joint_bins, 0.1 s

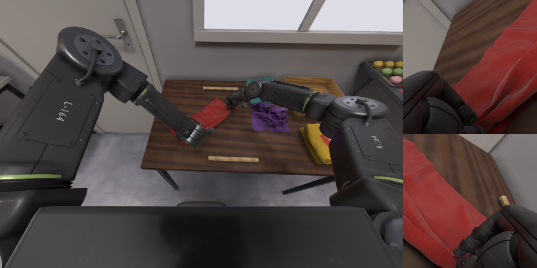R joints 76 36 -99 69 100 -34 -22, 627 -154 795, 0 0 -100, 67 74 0, 0, tips 13 33 104, 21 41 105, 3 40 105, -11 38 102, -23 40 92. L joints 102 6 -138 114 56 -74 152, 442 65 792, 1 1 -100, -86 -51 -1, 0, tips 13 -30 104, 14 -42 105, 5 -41 105, -10 -38 102, -23 -40 92. Torso joints 682. Base. Head 0 58. Camera 124 -1 1337, 53 0 -85, 0 -100 0

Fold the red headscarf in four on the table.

128 128 128 128 128 127 128 0 128 128 128 128 128 128 128 128 128 128 128 128 128 128 128 128 128 128 128 128 129 127 0 128 128 128 128 128 128 128 128 128 128 128 128 128 128 128 128 128 128 128 128 128
